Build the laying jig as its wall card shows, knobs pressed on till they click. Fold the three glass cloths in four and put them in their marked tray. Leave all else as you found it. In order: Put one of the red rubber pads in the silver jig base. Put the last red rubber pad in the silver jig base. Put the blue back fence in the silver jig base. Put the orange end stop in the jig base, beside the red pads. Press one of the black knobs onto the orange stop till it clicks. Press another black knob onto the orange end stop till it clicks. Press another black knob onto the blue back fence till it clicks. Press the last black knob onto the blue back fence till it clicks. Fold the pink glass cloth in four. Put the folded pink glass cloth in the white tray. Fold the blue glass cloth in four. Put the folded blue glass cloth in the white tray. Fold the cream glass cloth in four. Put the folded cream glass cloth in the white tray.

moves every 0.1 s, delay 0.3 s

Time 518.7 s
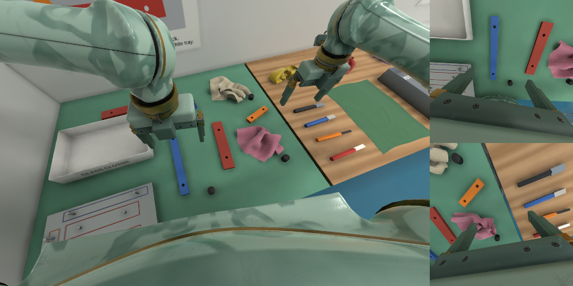C561 R570589338501600500599499515110e621545289 L476580295500600500599500516110e404517291 E491562

hold
E503491
E512467
E525433
E537399
E546375
E549365
E547371
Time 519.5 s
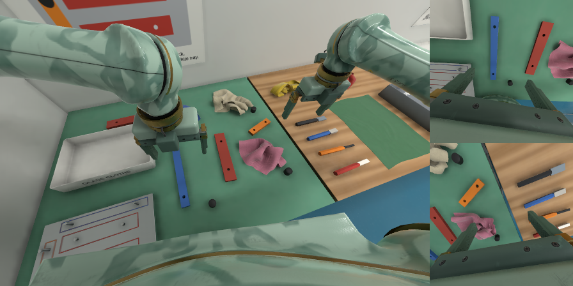C555 R574590333501600500599499511110e623547282 L479581294500600500599500512110e406519293 E493555

E539392
E527426
hold
hold
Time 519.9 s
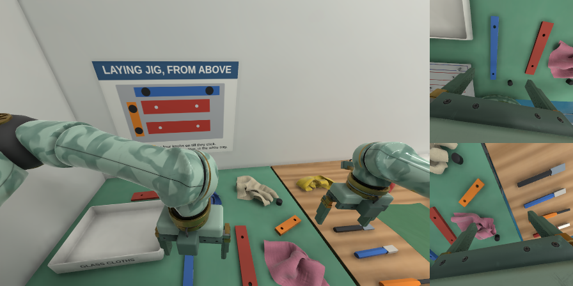C524 R592601311501600500600499491110e630557251 L491592292500600500600500492110e420529305 E505525

hold
hold
hold
hold
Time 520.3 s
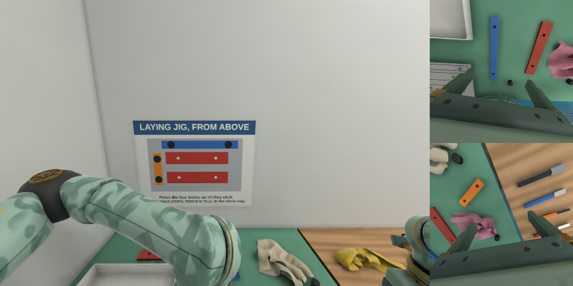C510 R599606302501600500598499482110e632563239 L497597292500600500599500483110e427535311 E510510

hold
E492501
E470505
E438510
E404515
E376519
E357522
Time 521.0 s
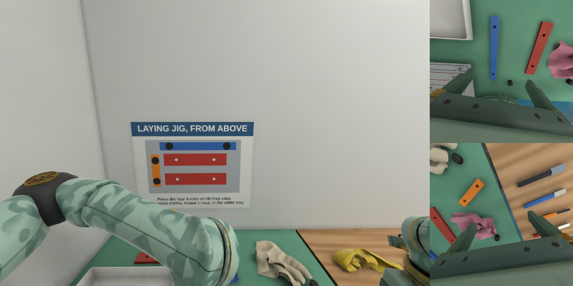C510 R597606305501600500599499485110e632563243 L495597292500600500599500486110e425535309 E508510

E352522
E359521
E378519
E408514
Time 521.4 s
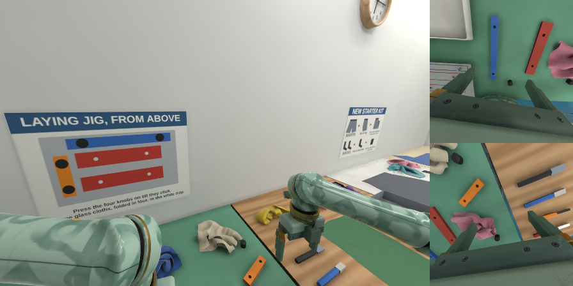C514 R552605340501600500595499531110e611561300 L467596283500600500595500531110e396533267 E482514

E444509
hold
hold
hold
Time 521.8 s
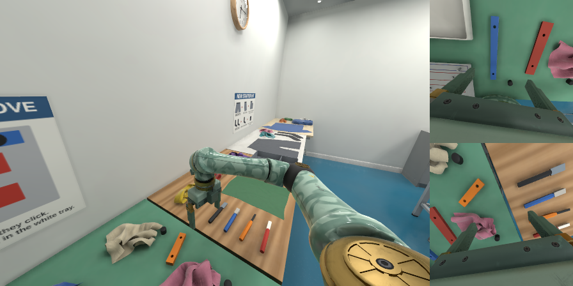C519 R486603352501600501565499576110e557559348 L443594258500600500565500576110e391531209 E450519

hold
hold
hold
E502500
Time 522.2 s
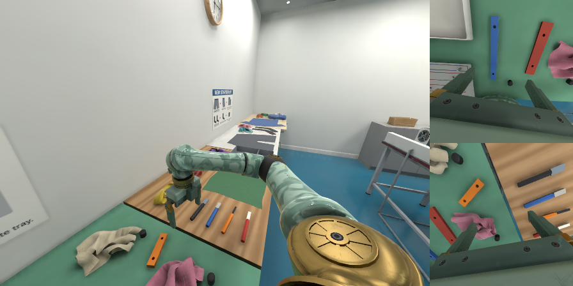C520 R475603350500600501558499581110e546559353 L440594253500600500557500582110e393531198 E445520

E514505
E537514
E567526
E599539
E626549
E647557
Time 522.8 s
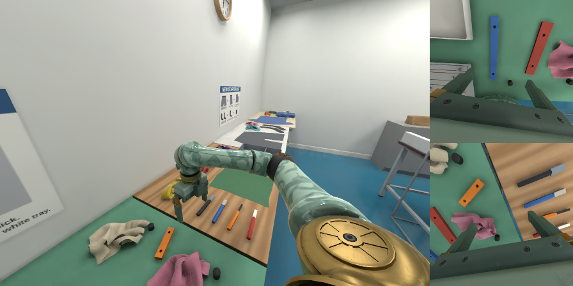C521 R485602352501600501564499577110e556558349 L442593258500600500564500577110e391530207 E450522

E660562
E665564
E660563
E647557
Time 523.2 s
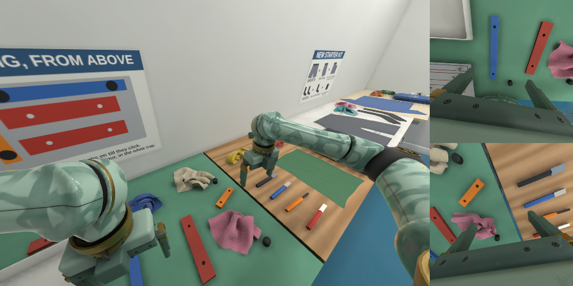C533 R549597343501600500594499534110e609554305 L465589283500600500594500535110e395526265 E480533

E626549
E599538
E566526
hold
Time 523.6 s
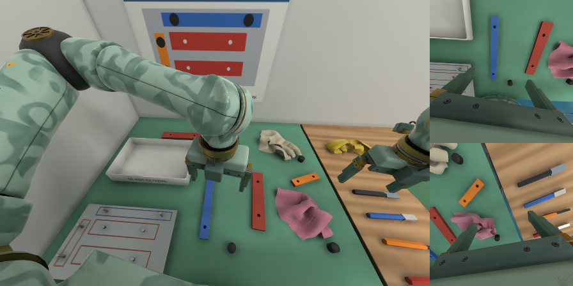C548 R609592291501600500595499468110e632549223 L506583296500600500595500469110e440521325 E518548

hold
hold
hold
hold
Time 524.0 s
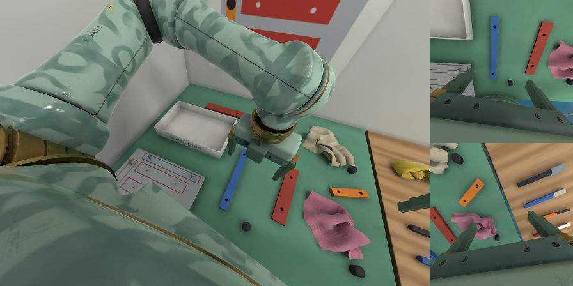C554 R621590260501600500582499443110e625547189 L523582293500600500583500444110e468519339 E534555

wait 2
L498500509500504500460
L497501520500508500460
R499499500 L495501532500512500471
L494502540500515500500
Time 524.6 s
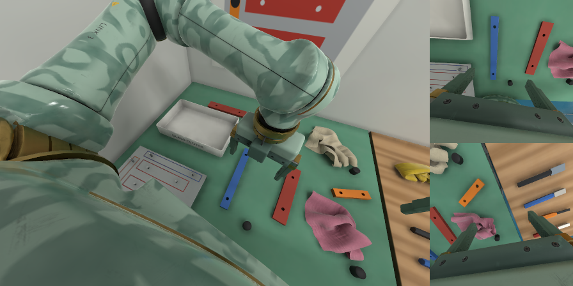C555 R621590258501600500581499442110e624547187 L524581293500600500582500442109e470519340 E535555

L493502545500517500500
L493502546500518500500
L493502545500518500500
L494502545501517500500
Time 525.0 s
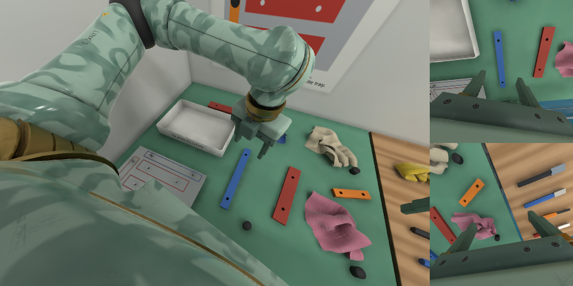C555 R621590258501600500581499442110e624547187 L522582307500600500569500428066e461523343 E535555

L494503544501517500500
L494504544501518500500e486518501
L495506542501518499500
L495507542501517499500
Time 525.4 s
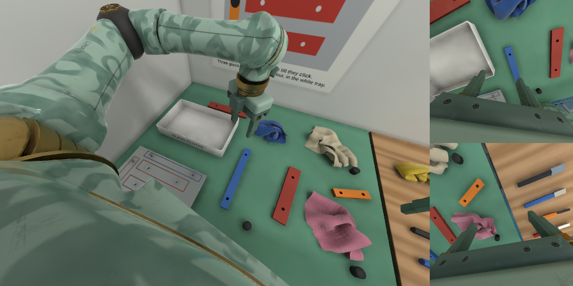C555 R621590258501600500581499442110e624547187 L519583326500600499548500412066e450530344 E535555

L496508541501517500500
L497509540501517500500
L498510538501518500500
L498511538501518500500
